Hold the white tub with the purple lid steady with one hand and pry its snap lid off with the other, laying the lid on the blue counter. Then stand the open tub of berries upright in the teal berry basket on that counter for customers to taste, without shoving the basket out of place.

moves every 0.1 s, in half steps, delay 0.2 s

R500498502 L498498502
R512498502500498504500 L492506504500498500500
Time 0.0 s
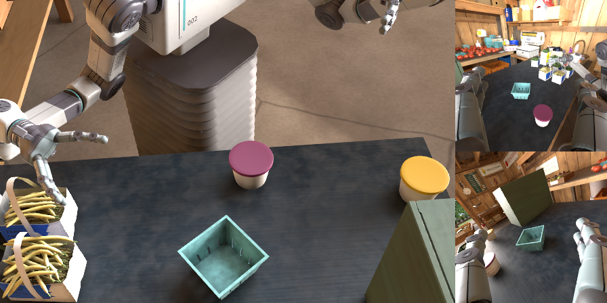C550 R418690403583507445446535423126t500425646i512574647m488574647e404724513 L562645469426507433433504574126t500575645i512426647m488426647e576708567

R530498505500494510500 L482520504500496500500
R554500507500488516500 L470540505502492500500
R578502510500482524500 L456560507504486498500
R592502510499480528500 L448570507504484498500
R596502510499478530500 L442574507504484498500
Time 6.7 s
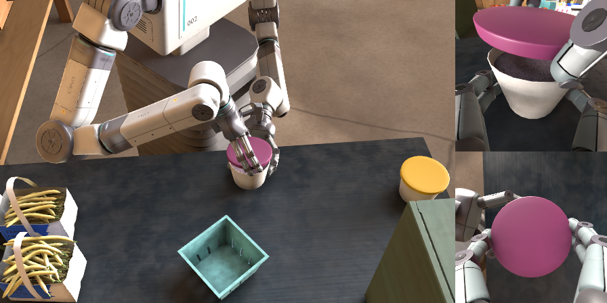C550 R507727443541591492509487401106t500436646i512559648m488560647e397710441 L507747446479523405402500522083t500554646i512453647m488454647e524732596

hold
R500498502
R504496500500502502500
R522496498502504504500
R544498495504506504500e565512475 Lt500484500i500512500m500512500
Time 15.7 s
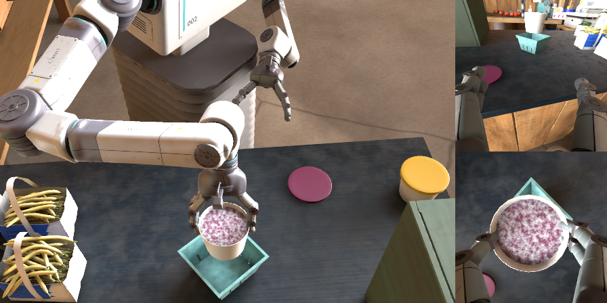C550 R490712379498596471400500507090t500443646i512550647m488550647e398661410 L515728479479523405402500522126t500576646i512426647m488426646e528719629

hold
R500494504498500500500
hold
R500496502
R500512502
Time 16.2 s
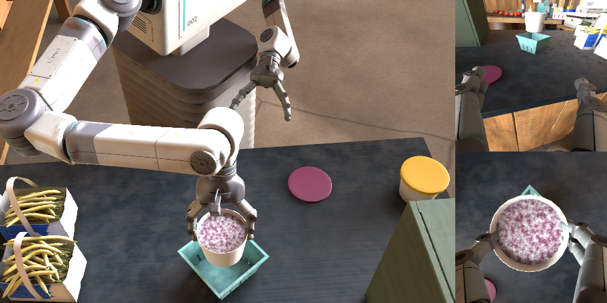C550 R489712378498595470400500508090t500443646i512550647m488550647e398661410 L515728479479523405402500522126t500576646i512426647m488426646e528719629

R500530504
R500542506
R500544504
R498544504
R500546504
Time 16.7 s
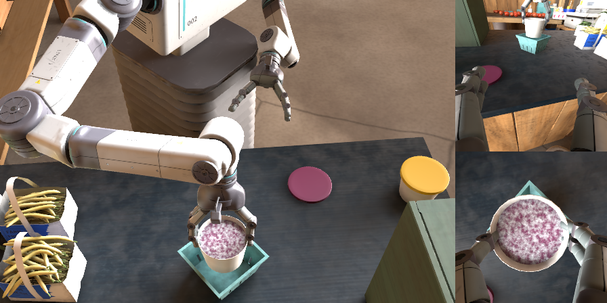C550 R489721378497595470400500508090t500443646i512550647m488550647e398663411 L515728479479523405402500522126t500576646i512426647m488426646e528719629

R500544502
R500540502
R498530502
R500518504
R500512504
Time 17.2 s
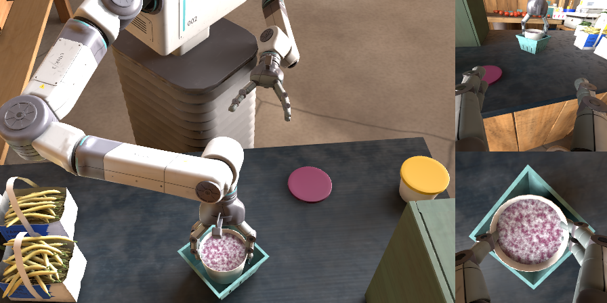C550 R489734377497595470400500508090t500443646i512550647m488550647e398667411 L515728479479523405402500522126t500576646i512426647m488426646e528719629

R500508504
R500502504
hold
hold
R500498502t500507501i500494500m500493500
Rt500501500i500500501m500500501
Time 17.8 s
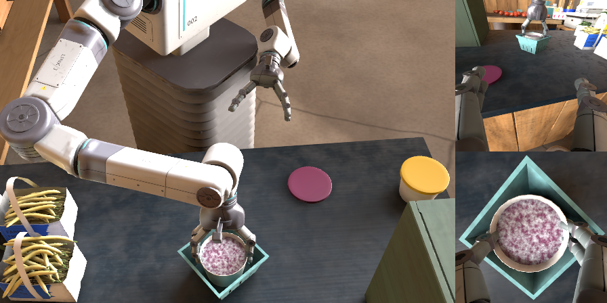C550 R489737378497595470400500508092t500442646i512552647m488552647e399667411 L515728480479523405402500522126t500576646i512426647m488426646e528719629

Rt500499500i500501500m500501500
Rt500498500i500501500m500501500
Rt500498500i500502500m500502500
Rt500497500i500503500m500502500
Rt500496500i500507500m500506500
Rt500498500
Rt500501500
hold
R500488504
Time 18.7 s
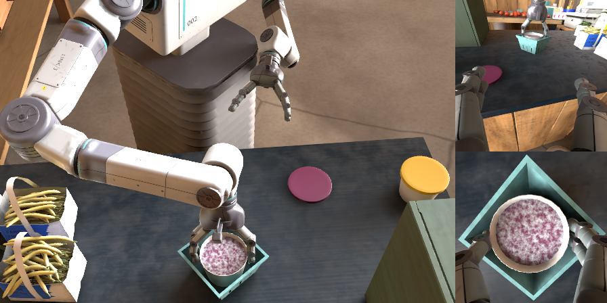C550 R489737378498595470400500508103t500439646i512559647m488558647e399667411 L515728479479523405402500522126t500576646i512426647m488426646e528719629

R500472504m500501500
R502454508t500495500i500505500m500506500
R502442514t500490500i500511500m500511500
R501434526t500488501i500514500m500514500
R501426542t500490500
R503422558
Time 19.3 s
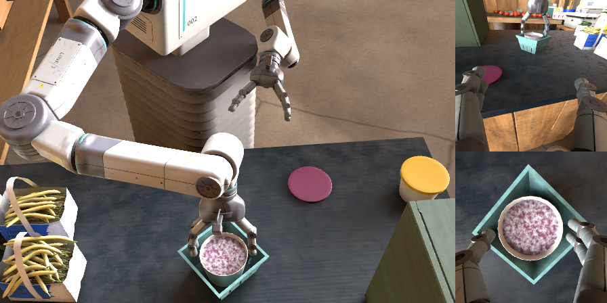C550 R489727380498595470400500508118t500432646i512567647m488567647e398664411 L515728479479523405402500522126t500576646i512426647m488426646e528719629

R507432564e506484494
R507444562
R505454556
R503464546
R501472532
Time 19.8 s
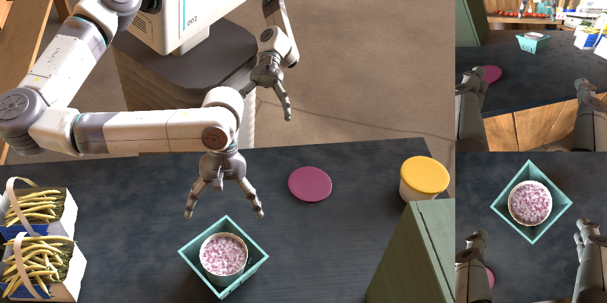C550 R490710394498595470400500508126t500424646i512574647m488574647e398661410 L515728480479523405402500522126t500576646i512426647m488426646e528719629

R502482520
hold
R500496504
hold
hold
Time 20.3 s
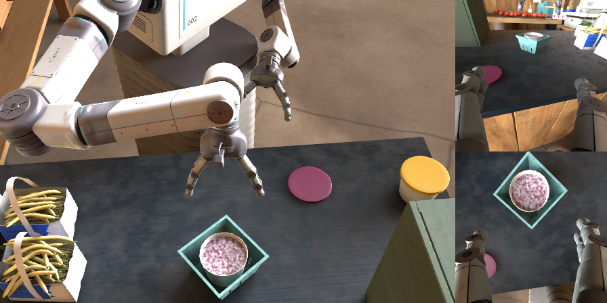C550 R491706400498595470400500508126t500424646i512574647m488574647e399661410 L515728479479523405402500522126t500576646i512426647m488426646e528719629

hold
hold
R502496504
hold
hold
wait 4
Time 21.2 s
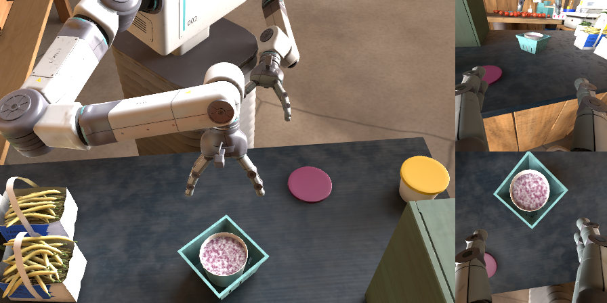C550 R491705400498595470400500508126t500424646i512574647m488574647e400661410 L515728479479523405402500522126t500576646i512426647m488426646e528719629

hold
hold
hold
hold
hold
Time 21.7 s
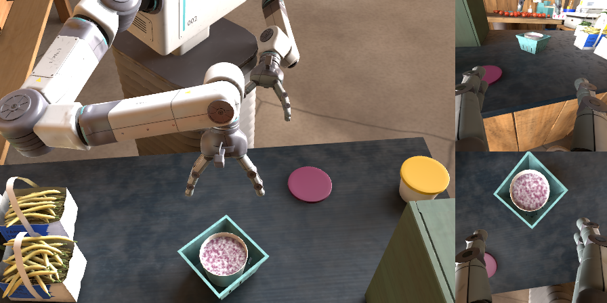C550 R491705400498595470400500508126t500424646i512574647m488574647e400661410 L515728479479523405402500522126t500576646i512426647m488426646e528719629

done
